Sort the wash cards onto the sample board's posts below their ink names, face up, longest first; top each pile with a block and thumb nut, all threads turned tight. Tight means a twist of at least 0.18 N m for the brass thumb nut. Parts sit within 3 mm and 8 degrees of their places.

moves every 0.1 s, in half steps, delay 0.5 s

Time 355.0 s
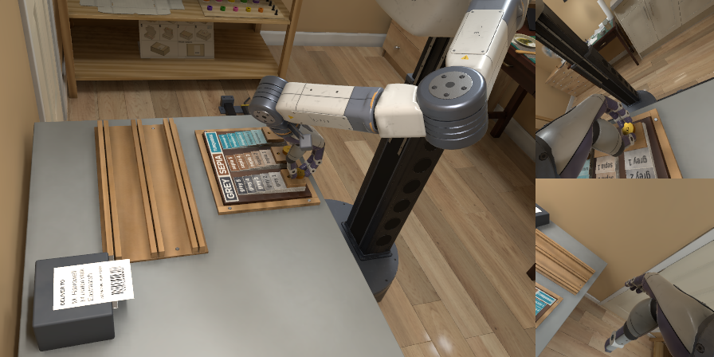C542 R490593520500600500405500470096t515488623i521606624m504606625r487607622l472604602e509559611 L549671448500600501412501453016t519470624i525438625m506439624r490457556l478458551e586590401

hold
L502498500t496482494i498510497m500508497
Lt500498500i500501500m500501500
Lt500502500i500498500m500498500
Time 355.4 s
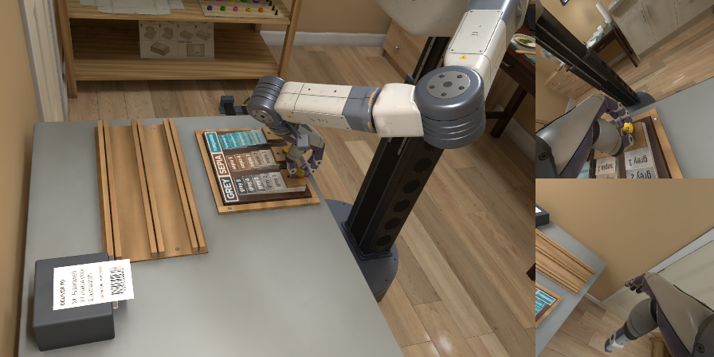C542 R490593520500600500405500470096t515488623i521606624m504606625r487607622l472604602e509559611 L549671448501600500413501451016t517470624i525438625m506439625r490457556l478458551e587590401

L500498500t500503500i500496500m500496500
L500484500t499508500i500491500m500490500r500501502l500501501
L500464500t498521499i499479499m500478499r500501504l500502504
L500438500t498518500i499482500m500481500l501503504
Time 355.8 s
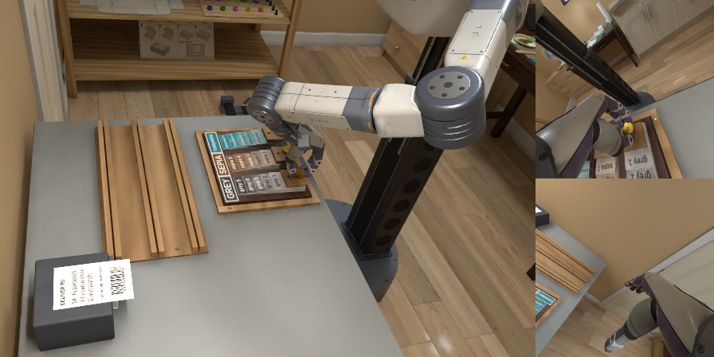C542 R490593520500600500405500470096t515488623i521606624m504606625r487607622l472604602e509559611 L549671448500600501413501451018t517471624i525437625m506438625r490457556l478458551e587590401

L500420500t499510500m500489500r500501506l501501505
L500412500e506456485
L500412500r500501505l500500503
L500422500r500500502
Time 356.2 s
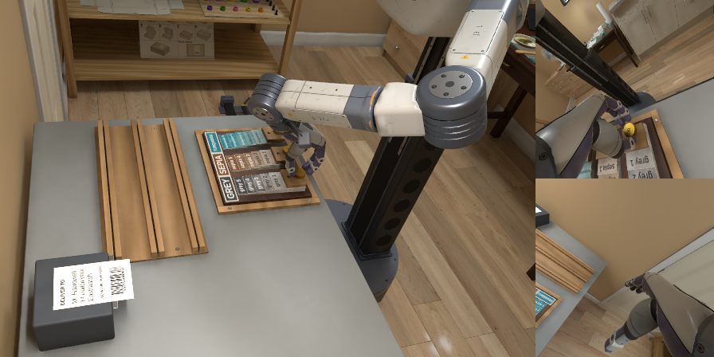C542 R490593520500600500405500470096t515488623i521606624m504606625r487607622l472604602e509559611 L549667448501600500412501452041t517481625i525426625m506426625r490458558l478459552e588589400

L500434500r500500502l500500502
L500454500l501500501
L500468500
L500484500
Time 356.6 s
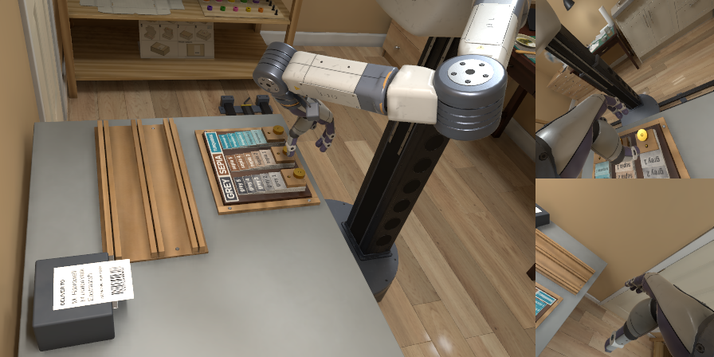C542 R490593520500600500405500470096t515488623i521606624m504606625r487607622l472604602e509559611 L549652448500600500412500452062t515492624i524415625m506415625r490459563l478461557e589583397

hold
hold
hold
hold
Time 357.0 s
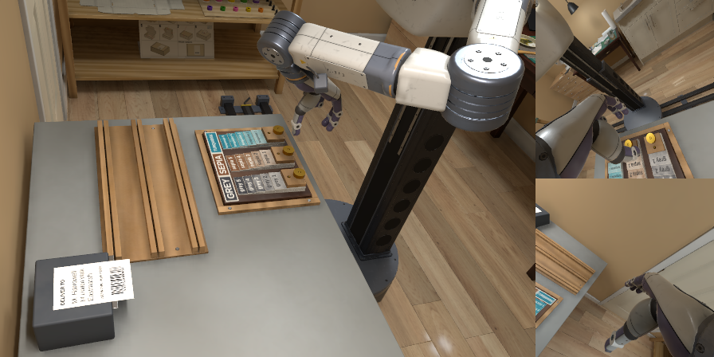C542 R490593520500600500405500470096t515488623i521606624m504606625r487607622l472604602e509559611 L549639448500600500412501452062t515492625i524415625m506415625r490459566l479461559e591577395

hold
L500502500
hold
L500502500
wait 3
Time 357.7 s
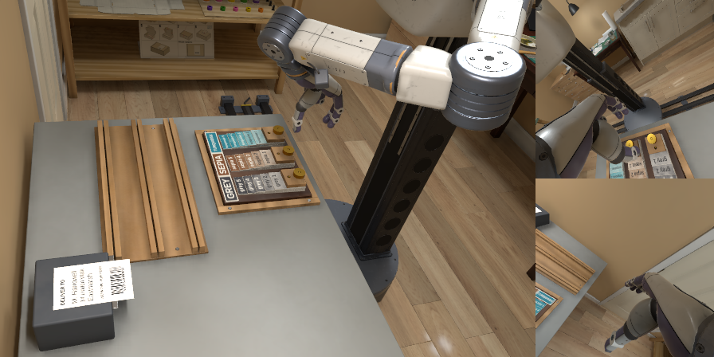C542 R490593520500600500405500470096t515488623i521606624m504606625r487607622l472604602e509559611 L549638448501600501412501452062t515492625i524415625m506415625r490459566l479461559e591577395

hold
hold
hold
hold
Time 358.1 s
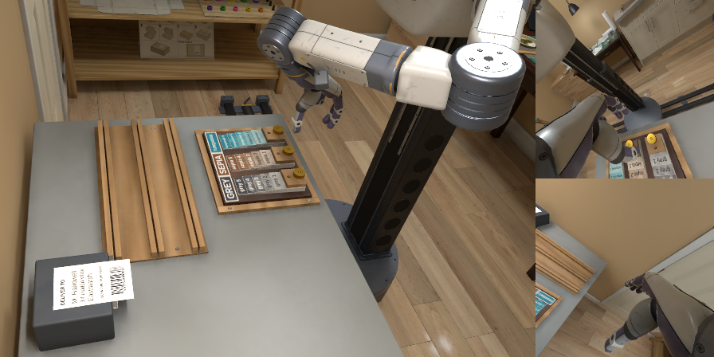C542 R490593520500600500405500470096t515488623i521606624m504606625r487607622l472604602e509559611 L549639448501600501412501452062t515492625i524415625m506415625r490459566l479461559e591577396

hold
hold
hold
hold
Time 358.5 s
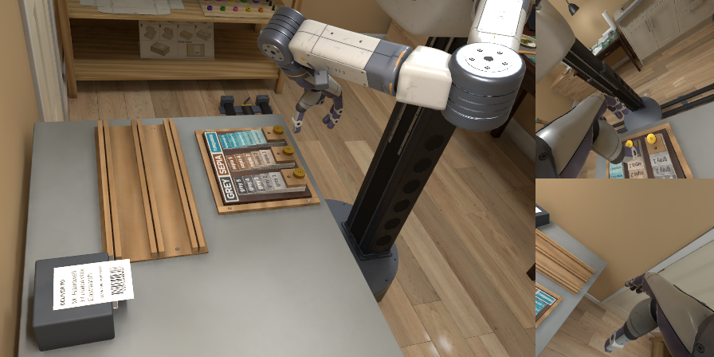C542 R490593520500600500405500470096t515488623i521606624m504606625r487607622l472604602e509559611 L549639448501600501412501452062t515492625i524415625m506415625r490459566l479461559e591577396

done
